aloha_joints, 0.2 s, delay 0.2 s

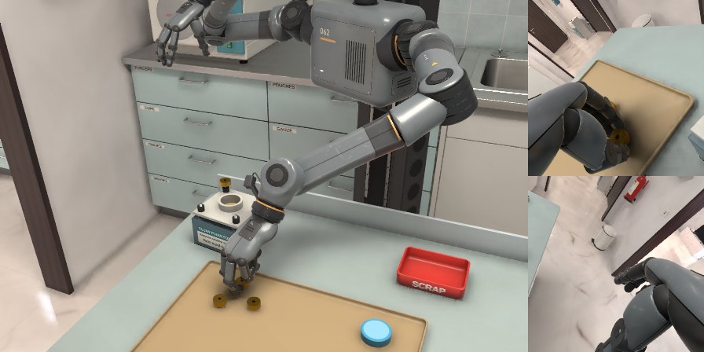R joints 39 71 -5 139 71 -104 58, 477 -224 1187, 1 0 -100, 100 0 1, 96, tips 17 -13 122, 29 106 123, 6 107 125, -18 107 121. L joints 69 66 -91 90 50 -42 71, 691 287 887, -1 0 -100, -99 -13 1, 19, tips 16 -30 123, 25 -65 125, 6 -64 125, -14 -43 57. Torso joints 666. Base. Camera 1141 962 1570, -53 -70 -49, -78 62 -3
[1.202, 1.146, -1.583, 1.575, 0.871, -0.737, 1.246, 0.19, 0.016, -0.030, 0.123, 0.025, -0.065, 0.125, 0.006, -0.064, 0.125, -0.014, -0.043, 0.057, 0.676, 1.233, -0.089, 2.423, 1.237, -1.815, 1.014, 1.00, 0.017, -0.013, 0.122, 0.029, 0.106, 0.123, 0.006, 0.107, 0.125, -0.018, 0.107, 0.121, 0.666, 0.000, 0.000, 0.000]

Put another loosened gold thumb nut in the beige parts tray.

[1.189, 1.129, -1.596, 1.553, 0.848, -0.715, 1.266, 0.04, 0.018, -0.042, 0.119, 0.025, -0.060, 0.124, 0.006, -0.057, 0.122, -0.013, -0.043, 0.057, 0.676, 1.233, -0.094, 2.421, 1.233, -1.812, 1.013, 1.00, 0.017, -0.013, 0.122, 0.029, 0.106, 0.124, 0.006, 0.107, 0.125, -0.018, 0.107, 0.121, 0.667, 0.000, 0.000, 0.001]
